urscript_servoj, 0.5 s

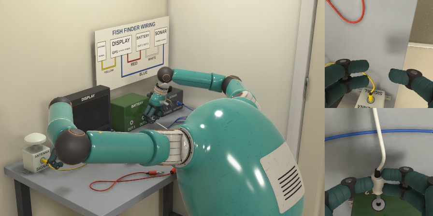R joints 84 76 -42 104 82 -87 -44, 567 -269 37, 24 10 -97, -4 99 9, 9, tips 0 -15 129, 12 11 131, -12 11 131. L joints 105 109 -68 122 108 -73 -51, 448 330 99, 19 -18 -96, 2 98 -18, 25, tips 0 21 130, 12 -21 131, -12 -20 130. Torso joints 358. Base. Camera -749 1293 869, 59 -73 -35, -78 -63 1
servoj([1.4715, 1.3213, -0.7361, 1.8235, 1.4334, -1.5160, -0.7752]) # right
rq_move(237) # right
set_thumb([0.000, -0.015, 0.129]) # right
set_index([0.012, 0.011, 0.131]) # right
set_middle([-0.012, 0.011, 0.131]) # right
servoj([1.8344, 1.9106, -1.1832, 2.1365, 1.8923, -1.2727, -0.8920]) # left
rq_move(205) # left
set_thumb([0.000, 0.021, 0.130]) # left
set_index([0.012, -0.021, 0.131]) # left
set_middle([-0.012, -0.020, 0.130]) # left
set_torso([0.358])
set_base([0.000, 0.000, 0.0000])

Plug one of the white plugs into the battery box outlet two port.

servoj([1.4883, 1.2957, -0.7442, 1.7756, 1.4233, -1.5212, -0.8008]) # right
rq_move(255) # right
set_thumb([0.000, -0.001, 0.119]) # right
set_index([0.012, 0.000, 0.125]) # right
set_middle([-0.012, -0.001, 0.125]) # right
set_thumb([0.000, 0.022, 0.130]) # left
set_index([0.012, -0.021, 0.130]) # left
set_middle([-0.012, -0.021, 0.131]) # left
set_base([0.000, 0.000, -0.0001])
